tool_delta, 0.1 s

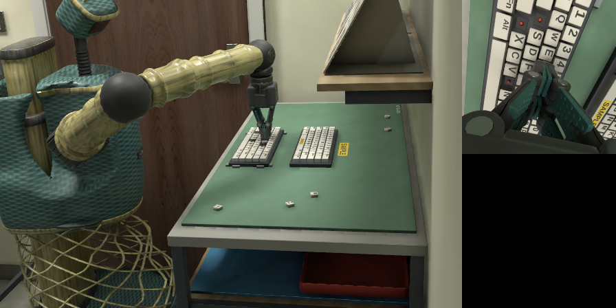R 63 553 1762, 2 100 4, 98 -1 -21, 0. Base. Camera 600, -2 33 94, 100 7 0

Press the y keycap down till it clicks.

R500500501501502500500
